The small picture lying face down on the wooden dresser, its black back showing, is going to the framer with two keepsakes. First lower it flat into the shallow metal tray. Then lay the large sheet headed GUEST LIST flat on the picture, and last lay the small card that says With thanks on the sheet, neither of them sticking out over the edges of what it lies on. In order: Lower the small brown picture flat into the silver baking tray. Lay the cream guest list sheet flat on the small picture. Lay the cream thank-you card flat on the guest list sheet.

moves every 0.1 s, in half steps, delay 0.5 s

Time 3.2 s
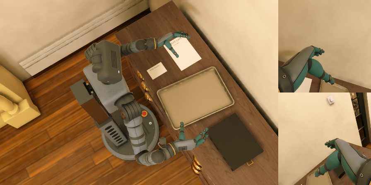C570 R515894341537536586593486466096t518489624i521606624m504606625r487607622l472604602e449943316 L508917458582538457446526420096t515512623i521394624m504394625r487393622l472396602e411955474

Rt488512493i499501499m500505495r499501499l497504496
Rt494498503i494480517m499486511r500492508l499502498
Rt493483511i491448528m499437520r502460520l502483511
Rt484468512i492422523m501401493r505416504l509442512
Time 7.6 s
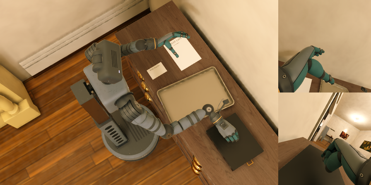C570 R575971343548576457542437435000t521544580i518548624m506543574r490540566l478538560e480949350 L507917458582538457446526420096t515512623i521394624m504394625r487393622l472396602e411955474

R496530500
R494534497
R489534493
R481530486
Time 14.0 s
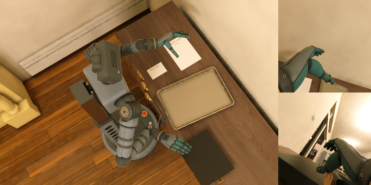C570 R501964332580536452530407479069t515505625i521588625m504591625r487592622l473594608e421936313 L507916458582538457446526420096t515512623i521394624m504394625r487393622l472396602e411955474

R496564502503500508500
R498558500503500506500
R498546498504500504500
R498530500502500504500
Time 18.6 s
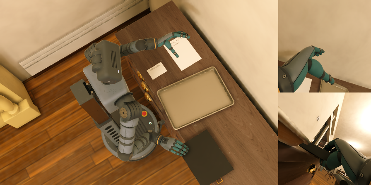C570 R505985332582535455531406483029t516527623i520571625m504571625r487570621l472568609e425946321 L507917458582538457446526420096t515512623i521394624m504394625r487393622l472396602e411955474

R509422509495500491500
R511424509495498491500e512476475
R509428511497496492500e516476477
R504442520497490494500t499530488i500477492
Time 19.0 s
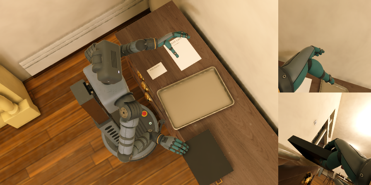C570 R506975332585527454524404487026t517528623i520570625m504570625r487568621l472568609e425943318 L507917458582538457446526420096t515512623i521394624m504394625r487393622l472396602e411955474

R501460530497482494500
R501478538498472496500
R498492542498466498500
R496496544498464496500
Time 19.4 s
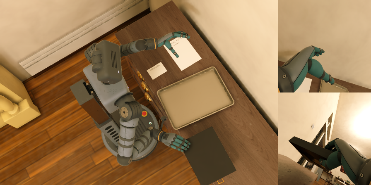C570 R508958334586522454519402489026t517529623i520570625m504570625r487568621l472568609e427937312 L507917458582538457446526420096t515512623i521394624m504394625r487393622l472396602e411955474

R496496546498462496500
R498498546498462498500
R500498546498464498500
R500496546500464498500
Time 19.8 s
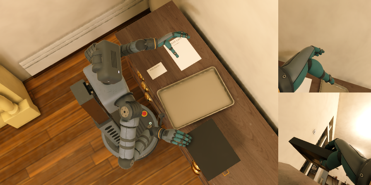C570 R509951341593521468520402493026t516529622i520570625m504570625r487568621l472568609e430932308 L507917458582538457446526420096t515512623i521394624m504394625r487393622l472396602e411955474

R498496546500464498500t499530488
R498496546500464498500
R500496544500464498500
R500496546500464496500
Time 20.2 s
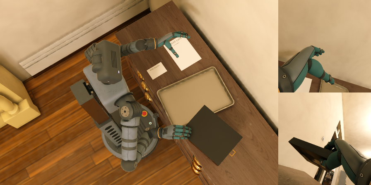C570 R510951352598521495521402499026t516529622i520570625m504570625r487568621l472568609e435927305 L507917458582538457446526420096t515512623i521394624m504394625r487393622l472396602e411955474

R500496546500464496500
R502496544500464498500
R502496546500462498500t499529489i500478492m501488495
R502496546500464498500
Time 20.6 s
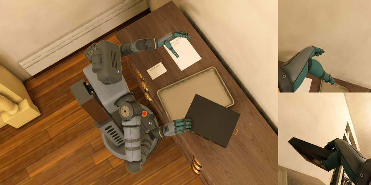C570 R510951363595521522521402505026t515529622i520570625m504570625r487568621l472568609e443923303 L507917458582538457446526420096t515512623i521394624m504394625r487393622l472396602e411955474

R502494546502464498500
R502494546502464498500
R502496544502466498500
R501496536502472498500
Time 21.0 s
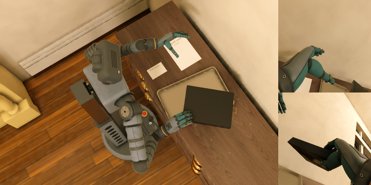C570 R510951375585522547519402511026t515529622i520570625m504570625r487569621l472568609e452920303 L507917458582538457446526420096t515512623i521394624m504394625r487393622l472396602e411955474

R500496526500478498500
R499496514500488498500
hold
R496496502504500496500
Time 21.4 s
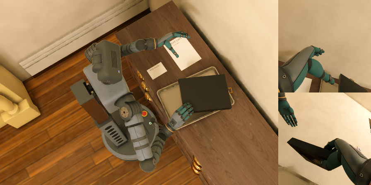C570 R511950384571522567516402515026t515528623i520570625m504570625r487569621l472568609e458919304 L507917458582538457446526420096t515512623i521394624m504394625r487393622l472396602e411955474

hold
hold
hold
hold
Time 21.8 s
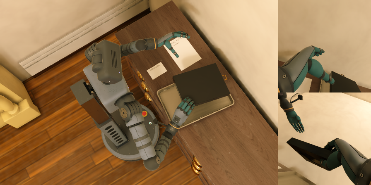C570 R511950391559522578514403518026t514528623i520569625m504570625r487569621l472568609e462919305 L508917458582538457446526420096t515512623i521394624m504394625r487393622l472396602e411955474

hold
R496494500
hold
R498496500502500496500
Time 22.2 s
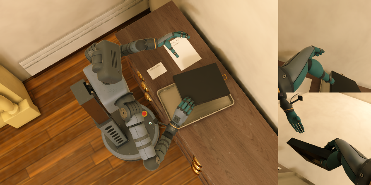C570 R511950391559521578513402517026t514528623i520569625m504570625r487569621l472568609e462920305 L507917458582538457446526420096t515512623i521394624m504394625r487393622l472396602e411955474

hold
hold
R494508497498498502500
R494518495494494503500
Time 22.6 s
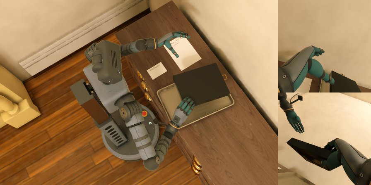C570 R511950391559521578513402517026t514528623i520569625m504570625r487569621l472568609e462919305 L507917458582538457446526420096t515512623i521394624m504394625r487393622l472396602e411955474

R492528495491492505500
R494532495489492507500
R494532495489492507500
R494530495491494505500
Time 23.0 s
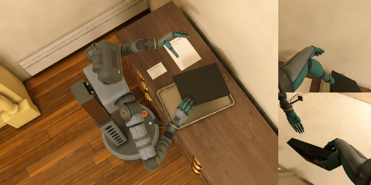C570 R511950391559521578513402517026t514528623i520569625m504570625r487569621l472568609e462919305 L507917458582538457446526420096t515512623i521394624m504394625r487393622l472396602e411955474

R494528497496498502500t501529490e504508504
R494528497498500502500e505512507
R494528495496500502500
R493532493494500503500
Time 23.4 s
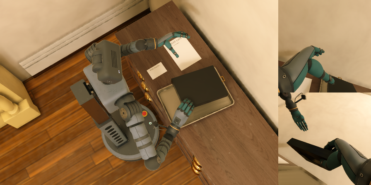C570 R510958390553532579517405526026t514528623i520569625m504570625r487569621l472568609e464918305 L507917458582538457446526420096t515512623i521394624m504394625r487393622l472396602e411955474

R491534491491500505500
R489536491489500507500t503534487i500482494m500493497r500497500
R491532491490500505500t504536486i500484495
R493526493490500505500
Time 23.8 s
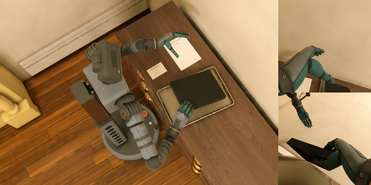C570 R509964389550537578520407531026t514528623i521569625m504570625r487569621l472568609e465919306 L507917458582538457446526420096t515512623i521394624m504394625r487393622l472396602e411955474

R494516495491500505500
Rt504534487i499481494m500491497r500495499
hold
hold
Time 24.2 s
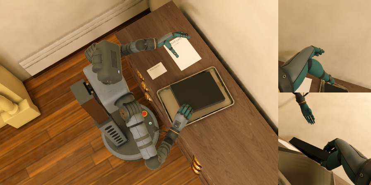C570 R508971387549543576523410536027t513525624i521566624m504566623r488565620l472568609e464921307 L507916458582538457446526420096t515512623i521394624m504394625r487393622l472396602e411955474

hold
R498500502t502526492i500484496m501493498r500496499
Rt500509498i500495499m500498499r500499500
Rt500499500i500501500m500501500r500501500l500501500
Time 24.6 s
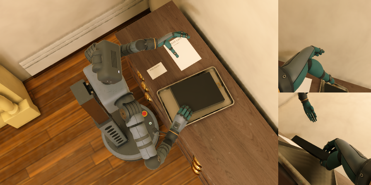C570 R507975386548546574525411539028t514526624i521569625m504569623r487567621l472568609e463922307 L507917458582538457446526420096t515512623i521394624m504394625r487393622l472396602e411955474

Rr500502500l500502500
Rt499499500i500501500m500502500r500502500l500503500
Rt499500499i500502500m500503500r500503500l500503500
Rt499496499i500506500m500507500r500507500l500507500
Rt500489499i500514500m500513501r500513500l500513500
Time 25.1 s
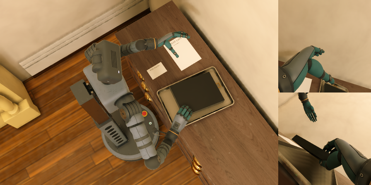C570 R507975386548547574525412539029t515525624i521570625m504569623r487567621l472568609e463922307 L507917458582538457446526420096t515512623i521394624m504394625r487393622l472396602e411955474

Rt500484500i500516500m500514502r500514500l500516500
Rt500486500i500509500m500508501r501511500
R498498500t500491500i500501500
Rt500497500l501500500
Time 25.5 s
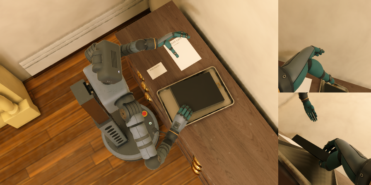C570 R507975386548548574526412540037t515520624i521572625m504572623r487570621l472571609e463922307 L508917458582538457446526420096t515512623i521394624m504394625r487393622l472396602e411955474

Rt500500501l500501499
R498500500496500504500t500503501
R498504500491500505500t500505501m501501501
R496506500487500507500t500506500
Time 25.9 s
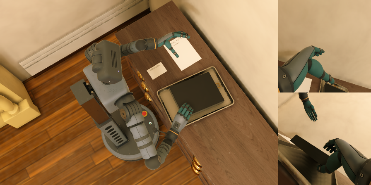C570 R507975386547548574526412541069t515502624i521587625m503585625r488585621l472589609e464921307 L507917458582538457446526420096t515512623i521394624m504394625r487393622l472396602e411955474

R496506498485500509500t500507500l499503499
R493506493487500507500t500506500
R487504487491500505500t499505500
R484500480t499505500l500503499
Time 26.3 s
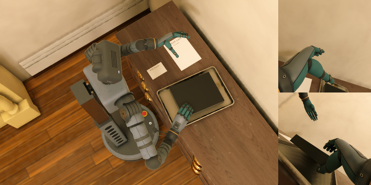C570 R507976386546551572528414543069t515502624i521585625m504585625r488586621l473586610e464920306 L507917458582538457446526420096t515512623i521394624m504394625r487393622l472396602e411955474

R482498476
R480498474
R480498474l499503499
R482490476t500501500
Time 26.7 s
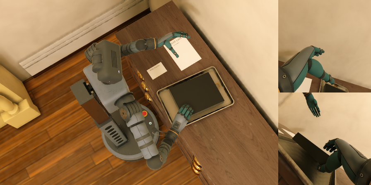C570 R506978384543560567532420550063t515507624i521585625m504586626r488586621l473586610e467915306 L508917458582538457446526420096t515512623i521394624m504394625r487393622l472396602e411955474

R484480480t500498500
R485464483
R485452483
R489452487
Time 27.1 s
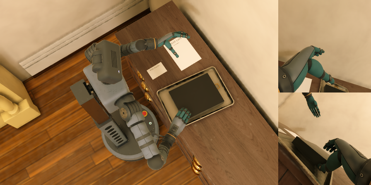C570 R502978379543560567533420551060t515510624i521585625m504586626r488586621l473587610e468911305 L507916458582538457446526420096t515512623i521394624m504394625r487393622l472396602e411955474

R491462491
R494478495
hold
hold
